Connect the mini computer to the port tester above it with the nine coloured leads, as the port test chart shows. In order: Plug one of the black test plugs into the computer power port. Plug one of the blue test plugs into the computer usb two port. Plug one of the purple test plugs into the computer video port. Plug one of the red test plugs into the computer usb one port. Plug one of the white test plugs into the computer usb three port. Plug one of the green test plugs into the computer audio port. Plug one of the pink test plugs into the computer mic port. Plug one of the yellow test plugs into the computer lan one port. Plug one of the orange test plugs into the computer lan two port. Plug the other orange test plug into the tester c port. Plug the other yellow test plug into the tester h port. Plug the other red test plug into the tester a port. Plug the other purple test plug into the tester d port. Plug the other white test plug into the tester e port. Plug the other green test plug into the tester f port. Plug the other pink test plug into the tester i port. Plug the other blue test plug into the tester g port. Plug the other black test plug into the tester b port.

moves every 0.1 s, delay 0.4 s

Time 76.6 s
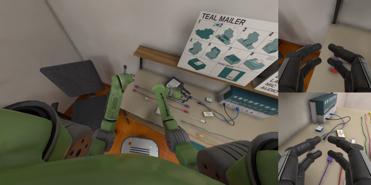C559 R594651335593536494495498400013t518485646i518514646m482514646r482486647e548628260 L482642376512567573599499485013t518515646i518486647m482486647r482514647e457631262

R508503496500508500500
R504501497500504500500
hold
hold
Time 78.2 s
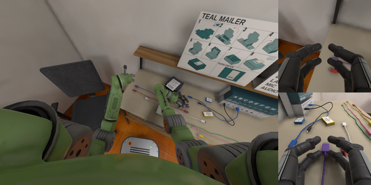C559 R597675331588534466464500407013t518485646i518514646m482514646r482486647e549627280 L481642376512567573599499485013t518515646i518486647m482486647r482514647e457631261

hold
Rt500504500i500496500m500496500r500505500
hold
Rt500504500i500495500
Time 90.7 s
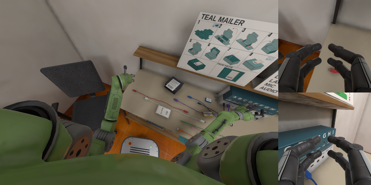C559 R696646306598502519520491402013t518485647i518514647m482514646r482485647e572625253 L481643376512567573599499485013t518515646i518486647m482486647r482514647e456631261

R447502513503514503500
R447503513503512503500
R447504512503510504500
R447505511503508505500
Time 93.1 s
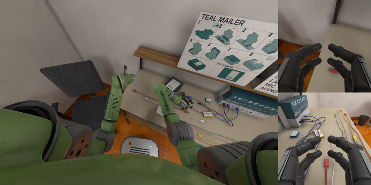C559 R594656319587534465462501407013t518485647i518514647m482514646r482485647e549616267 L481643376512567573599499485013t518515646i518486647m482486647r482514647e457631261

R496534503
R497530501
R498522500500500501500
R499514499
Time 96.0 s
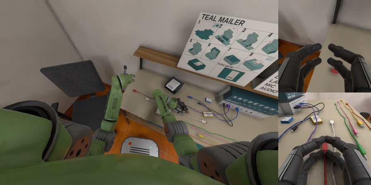C559 R594676319587534464462500407000t518497646i518506647m482509648r482491648e548626270 L482643376512567573599499485013t518515646i518486647m482486647r482514647e457631261

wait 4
R501488498
R504474498500499499500
R514466500499497497500
R524464500498496495500
R534466501498494492500
R542470501497492490500
R546472501497491490500
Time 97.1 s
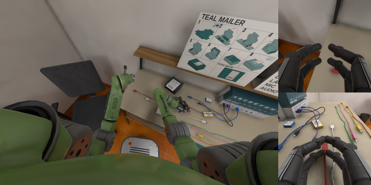C559 R595669318588534466464500407000t518497646i518506647m482509648r482491648e549624268 L481643376512567573599499485013t518515646i518486647m482486647r482514647e457631261

R546474502497490490500e508502484
R547475503497489491500e507502484
R548477503498488491500e506503483
R548479503498486492500e505503483
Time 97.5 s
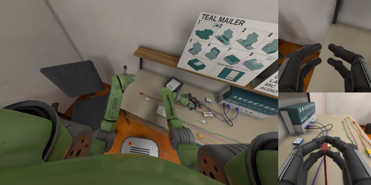C559 R611655320594523473473500404000t518497646i518506647m482509648r482491648e552623262 L481643376512567573599499485013t518515646i518486647m482486647r482514647e457631261

R548480504498485493500e504502484
R549482504498484494500e504502485
R550485503498482494500e503502486
R549489501498481496500
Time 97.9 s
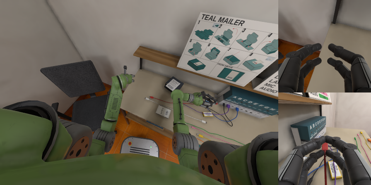C559 R630646321598511486486499401000t518497646i518506647m482509648r482491648e555625255 L481643376512567573599499485013t518515646i518486647m482486647r482514647e457631261

R546493500498480498500
R542497499498480499500
R538501497498480500500
R533505494498480502500
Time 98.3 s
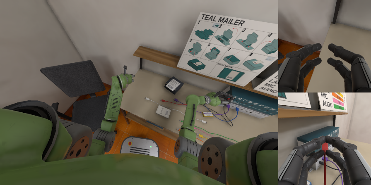C559 R655637324599501512512495401000t518497646i518506647m482509648r482491648e557625249 L481643376512567573599499485013t518515646i518486647m482486647r482514647e457631261

R528507492498481503500
R523510489498481504500
R520513486497481505500
R515517483496482507500
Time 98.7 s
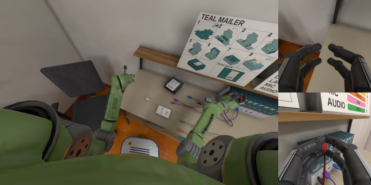C559 R673636325592502540540492409000t518497646i518506647m482509648r482491648e560625247 L481643376512567573599499485013t518515646i518486647m482486647r482514647e457631261

R510519481496482508500
R505523479495483508500
R503524477494484508500
R499525476493485509500
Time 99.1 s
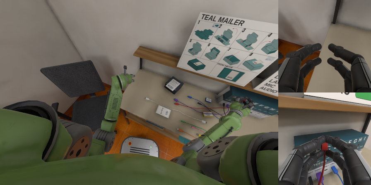C559 R682641321577509563564492423000t518497646i518506647m482509648r482491648e566620247 L481643376512567573599499485013t518515646i518486647m482486647r482514647e456631261

R496526476493486509500t500527481i500460469m500458470r500542469
R496527481494488507500t500521486i500467478m500465478r500535478
R498527489496491505500t500514491i500476486m500474486r500526486e520507498 Le500499500
R501524498497495503500t500507496i500486493m500483493r500517493e516510500 Le500498500
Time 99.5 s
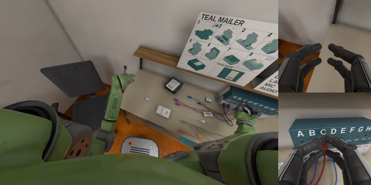C559 R684652312557523579581495442000t518497646i518506647m482509648r482491648e575615245 L481643376512567573599499485013t518515646i518486647m482486647r482514647e456631262

R502520504t500501498i500495497m500491496r500509496
R501510504499499501500r500509496
Rt500502498i500496497m500491496
R499499499i500496498
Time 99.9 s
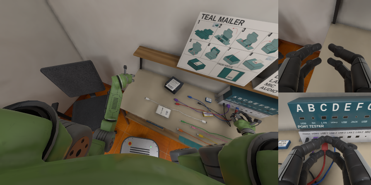C559 R682664306542533585590500456000t518496646i518506647m482509648r482491648e584615244 L481642376512567573599499485013t518515646i518486647m482486647r482514647e456631262

hold
hold
R501498503497500501500
R502498507494500503500e502495504
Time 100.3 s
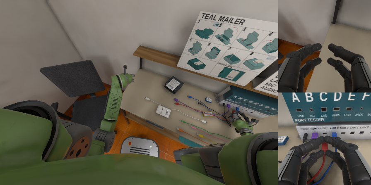C559 R683668307540535585590500457000t518494646i518506646m482509648r482491648e587616244 L481642376512567573599499485013t518515646i518486647m482486647r482514647e456630261

R503496508492500504500e502496506 Le500499500
R503497508490500504500
R503497508490500504500t500508496i500488494m500485493r500516492
R503497508492500504500t500520489i500472483m500469482r500531481
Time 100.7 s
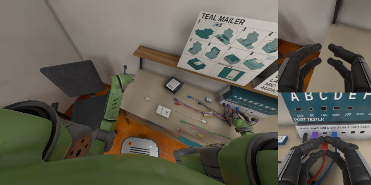C559 R684668308539538584590500457000t518494646i518506647m482509648r482491648e588616245 L481642376512567573599499485013t518515646i518486647m482486647r482514647e456630261

R503497509494500503500t500529481i500460469m500457468r500544467
R503498510t500529481i500459469m500456467r500545466
R503498509t500529481m500456466
R502499506499500500500
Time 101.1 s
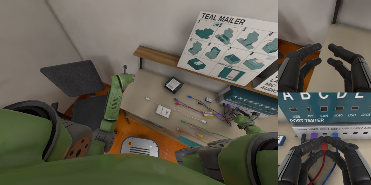C559 R685668312537552577590500457000t518495645i518506646m482509648r482491648e590613247 L481642376512567573599499485013t518515646i518486647m482486647r482514647e456630261

R501499503i500458468
R501498501
R502499500
R503499499t500529482i500457468
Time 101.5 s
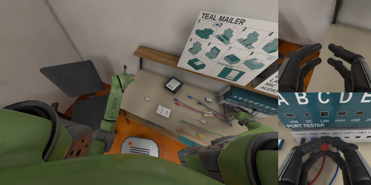C559 R687668316535556575590500457000t518497645i518506646m482509648r482491648e593610250 L481642376512567573599499485013t518515646i518486647m482486647r482514647e456630261

R502498500
R501498502t500529481
R502498505i500456467
R503498508t500528480i500457466
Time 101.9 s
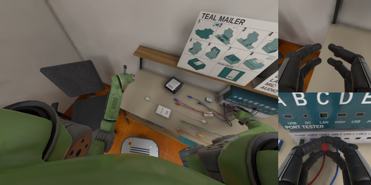C559 R688668317535556575590500457000t518497645i518506646m482509648r482491648e595610251 L481642376512567573599499485013t518515646i518486647m482486647r482514647e456630261

R504497509t500522485i500463475m500462475r500539474
R504497510t500516490i500472483m500470483r500531482
Rt500509494i500481490m500479489r500522489
Rt500502498i500492496m500489495r500512495
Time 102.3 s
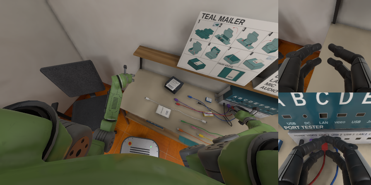C558 R689668318535557575591500457000t518498646i518507647m482509648r482491648e596610251 L481642376512567573599499485013t518515646i518486647m482486647r482514647e457630262

R501500503t500500499i500495498m500491497r500509496
R500500500i500496498
R500500500
hold
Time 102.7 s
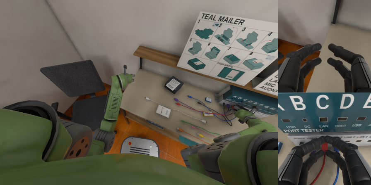C558 R689668319535557574590500457000t518496646i518506647m482509648r482491648e597609253 L482642376512567574599499485013t518515646i518486647m482486647r482514647e457630262

R499499501i500496498
hold
Rt500502498m500492496
Rt500498499i500500499m500495497r500506497
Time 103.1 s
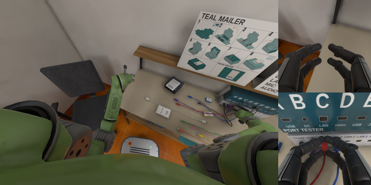C559 R689668318535557575590500457000t518494646i518506647m482509648r482491648e596609252 L481642376512567573599499485013t518515646i518486647m482486647r482514647e456630261

Rt500492500i500508500m500501498r500499498
Rt500488501i500513501m500505499r500495499
Ri500511501m500505499r500494499
Rt500496500i500505500m500506500r500494500
Rm500503500r500497500
Rt500502500i500499500m500501500r500499500
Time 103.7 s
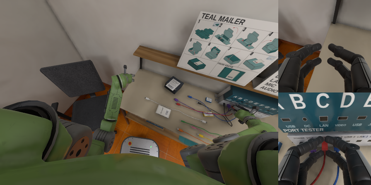C559 R689668319535556575590500457005t518489645i518510646m482510647r482491647e596609252 L481642376512567573599499485013t518515646i518486647m482486647r482514647e456630261

R499498499i500499500
R498493496r500501500
R496486492i500499500
R493475488t500501500i500499500e487502493 Le500499500
R492467485i500499500
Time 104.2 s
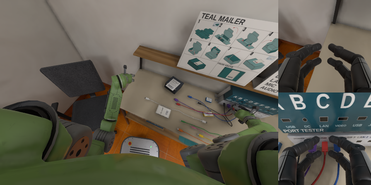C559 R689668319535556575590500457019t518483646i518517647m482515646r482485646e596609252 L481642376512567573599499485013t518515646i518486647m482486647r482514647e456630261

R496469485501502499500i500499500
R503474488503504497500t500501501i500498500
R510481490504507494500
R517485491505510492500i500499500
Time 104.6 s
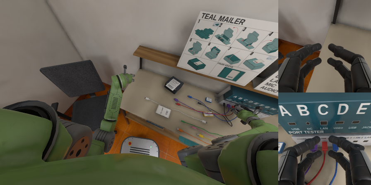C559 R687662316536556575590500457016t518484646i518516647m482515646r482486646e592609250 L481642376512567573599500485013t518515646i518486647m482486647r482514647e456630261

R520487491506511490500
R522486491506513489500
R521485490506514489500
R520485489506514488500
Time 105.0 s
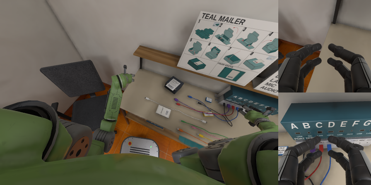C559 R689651311543552574587497451014t518485647i518515647m482515646r482486646e588609247 L481642376512567573599499485013t518515646i518486647m482486647r482514647e456629261

R518486487506515489500
R516486486506515489500
R513486484506515489500
R511485483505515489500
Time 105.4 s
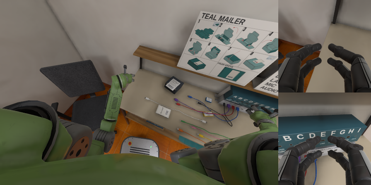C559 R699644307563537568576490435013t518485647i518514647m482515646r482486646e585612247 L481642376512567573599499485013t518515646i518486647m482486647r482514647e456629261

R508485482505516490500
R506486481505516491500
R503487481505516491500
R500488481505517491500
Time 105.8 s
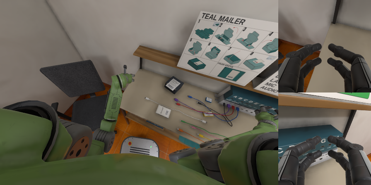C559 R708638300581520555558485420013t518485647i518514647m482515646r482486646e582616247 L481642376512567573599499485013t518515646i518486647m482486647r482514647e456629261

R495490482505517492500
R491490484505517493500
R487491485505517494500
R484493486505518494500
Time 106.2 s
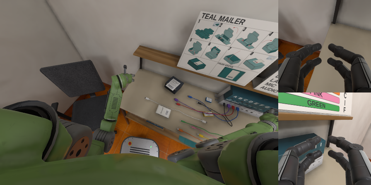C559 R711632292594505535535485408013t518485647i518514647m482515646r482486646e579619248 L481642376512567573599499485013t518515646i518486647m482486647r482514647e456629261

R478497489506518496500
R471501493506518498500
R463505499506518499500
R457509504507517501500
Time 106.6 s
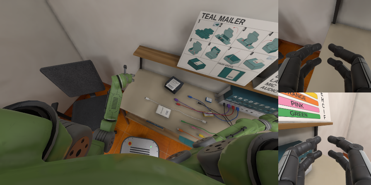C559 R708627284599493510509490401013t518485647i518514647m482515646r482486646e576617249 L481642376512567573599499485013t518515646i518486647m482486647r482514647e456629261

R453512508507516504500
R451515511506514505500
R451516514505511506500
R452518515505508507500
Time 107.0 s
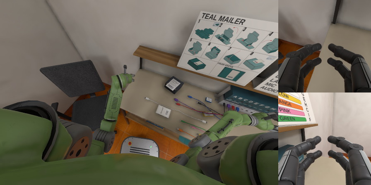C559 R696628280598490483483498402013t518485647i518514647m482515646r482486646e571616251 L481642376512567573599499485013t518515646i518486647m482486647r482514647e456629261

R453517516505507508500
R452517515504506509500
R452517514503505509500
R452517513503504509500
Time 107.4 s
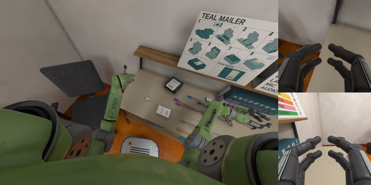C559 R675635284593499463464505407013t518485647i518514647m482515646r482486646e565616253 L481642376512567573599499485013t518515646i518486647m482486647r482514647e456629261

R452518513503503510500
R453518512503503510500
R456516510502503509500
R460514509502502508500
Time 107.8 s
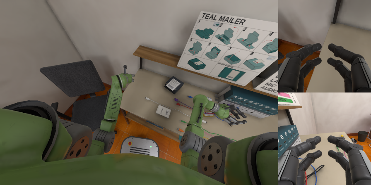C559 R654643290589513456455506411013t518485647i518514647m482515646r482486646e561615254 L481642376512567573599499485013t518515646i518486647m482486647r482514647e456629261

R469511508502501507500
R478507505501501505500
R488503502
hold
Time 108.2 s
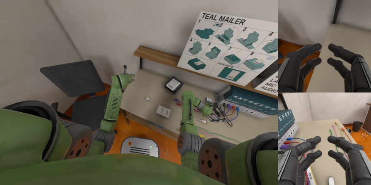C559 R634651296584527454451503413013t518485647i518514647m482515646r482486646e557614254 L481642376512567573599499485013t518515646i518486647m482486647r482514647e457629261

hold
hold
hold
R499512500500500501500
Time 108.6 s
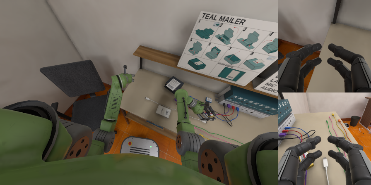C559 R623655298582533453450501413013t518485647i518514647m482515646r482486646e556613255 L481642376512567573599499485013t518515646i518486647m482486647r482514647e457629261

R498525500
R497532499
R497534499501500501500
R498530499
R499522499
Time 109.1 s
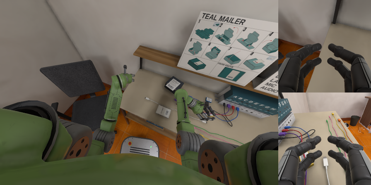C559 R623657298581534453450500414013t518485647i518514647m482515646r482486646e556614256 L481642376512567573599499485013t518515646i518486647m482486647r482514647e457629261

R499514499
R500508499
R502504498
R503501498
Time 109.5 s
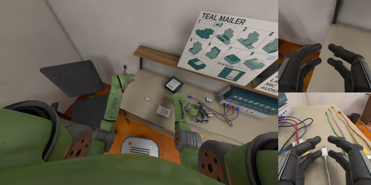C559 R622671298581534452449500414013t518485647i518514647m482515646r482486646e556619259 L481642376512567573599499485013t518515646i518486647m482486647r482514647e456629261

R502501498
hold
Rm500499501r500499501
hold
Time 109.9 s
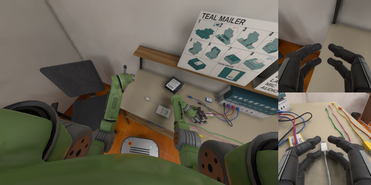C559 R623676298581535453450500414013t518485647i518514647m482515646r482486646e557621260 L481642376512567573599499485013t518515646i518486647m482486647r482514647e457629261

Rt500504500i500497500m500498501r500502501
R501501498t500506500i500495500m500495500r500505500
Rt500506500i500495500m500494500r500506500
Rt500506500i500494500m500494500r500506500
Rt500505500i500494500m500493500r500506500
Ri500495500m500493499r500506500
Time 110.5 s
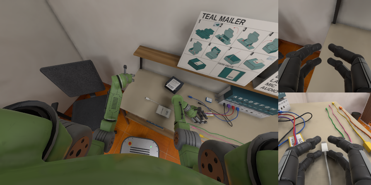C559 R623676298581535453450500414012t518486647i518514647m482514647r482486647e557621260 L482642376512567573599499485013t518515646i518486647m482486647r482514647e457629261

Rt500504498i500494497m500492496r500507497
Rt500516492i500479489m500476488r500522488
Rt500525485i500466477m500463476r500536476
Rt500531479i500459468m500455466r500543466
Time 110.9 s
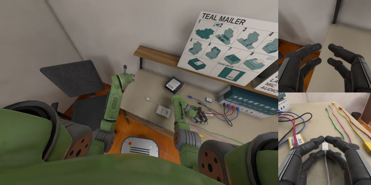C559 R623676298581535453450500414000t518494647i518508647m482511648r482491647e557621260 L482642376512567573599499485013t518515646i518486647m482486647r482514647e457629261

hold
Rt500529480
hold
hold
R502488498
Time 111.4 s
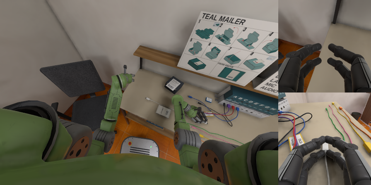C559 R624676298581535453450500414000t518497646i518506646m482511648r482492648e557621260 L482642376512567573599499485013t518515646i518486647m482486647r482514647e457629261

R504475498500501499500
R513469496502503498500
R524469493504504497500
R535472490505506496500m500455466
R544477488505507495500
R548479487505506494500
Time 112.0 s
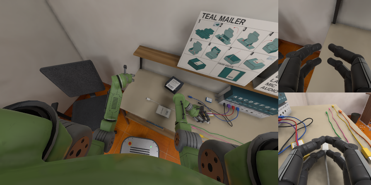C559 R625669297581535452449501414000t518497646i518506646m482510648r482492648e557619258 L481642376512567573599499485013t518515646i518486647m482486647r482514647e456629261

R547480485504505493500
R546479483502503492500
R546478483501501492500
R545477484500498493500
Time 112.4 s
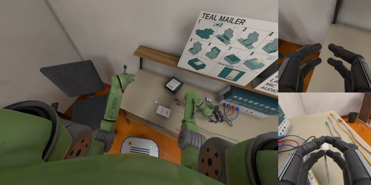C559 R642658293578534447441510420000t518497646i518506646m482510648r482492648e560617258 L482642376512567573599499485013t518515646i518486647m482486647r482514647e457629261

R545477485498496493500
R546478486497495492500
R546478487496493492500
R547478489495489492500
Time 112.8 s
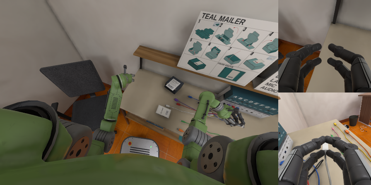C559 R662648286579527445440519423000t518497646i518506646m482510648r482492648e566617259 L481642376512567573599499485013t518515646i518486647m482486647r482514647e456629261

R547479492494487493500
R544483496493485494500
R541486501492483495500
R537491504492481496500
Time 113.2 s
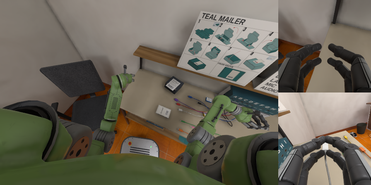C559 R683638280586515451448521417000t518497646i518506646m482510648r482492648e573618259 L481642376512567573599499485013t518515646i518486647m482486647r482514647e456629261

R532494505493481497500
R526497507494481498500
R521501508494481500500
R515505510494481501500
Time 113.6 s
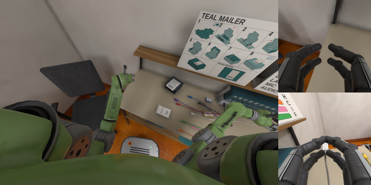C559 R703631280595504470469514406000t518497646i518506646m482510648r482492648e579618257 L481642376512567573599499485013t518515646i518486647m482486647r482514647e456629261

R510508511494481501500
R507511512495480502500
R505511512495480503500
R502513511495481503500
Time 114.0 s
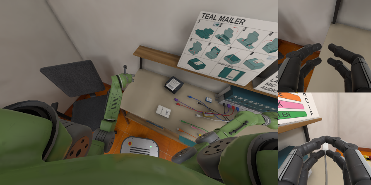C559 R714630283600500493493506400000t518497646i518506646m482510648r482492648e582619254 L481642376512567573599499485013t518515646i518486647m482486647r482514647e456629261

R499514510495481504500
R496514508496481504500
R492515507496481505500
R488516505496481505500
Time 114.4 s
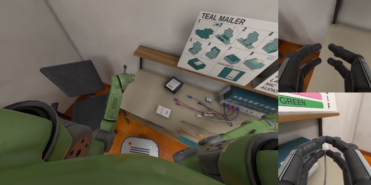C559 R718635289597504524524497403000t518497646i518506646m482510648r482492648e585619251 L481642376512567573599499485013t518515646i518486647m482486647r482514647e456629261

R485517504496481505500
R482518503497482506500
R480518502497482507500
R478519501496481507500
